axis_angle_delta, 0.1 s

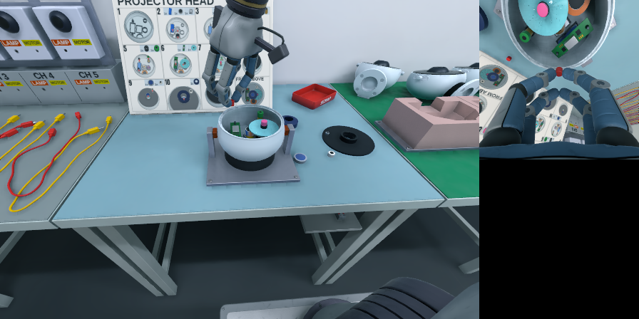R 706 187 899, 20 23 -95, -75 66 0, 8, tips 18 -11 147, 18 12 147, -18 7 145, -18 -8 145. Base. Head -4 43. Camera 317 184 1071, 73 -5 -68, -7 -100 0

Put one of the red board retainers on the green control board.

position: 0.0 -0.6 -1.7; rotation: 0.00 0.00 -1.00 0.5; gripper: 0.0; thumb: 0.0 0.2 -0.1; index: 0.0 -0.6 -0.1; middle: 0.0 -0.1 -0.1; ring: 0.0 0.1 0.0
base: 0.0 0.0 0.0
head: -0.1 0.0
